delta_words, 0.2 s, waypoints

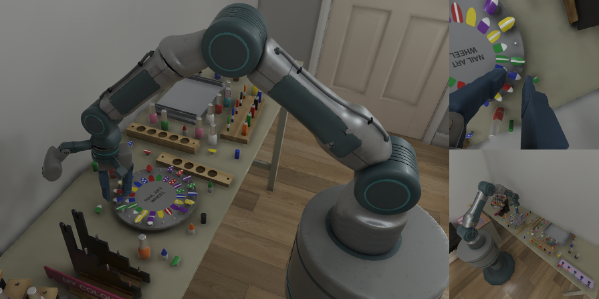R -266 801 748, -7 100 -4, -92 -8 -39, 34. Base. Camera 1672, 3 64 76, 100 -5 0

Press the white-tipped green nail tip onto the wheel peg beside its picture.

R left 12 up 7 near 7 tipnear 1 ccw 15 tipright 2 B500500500
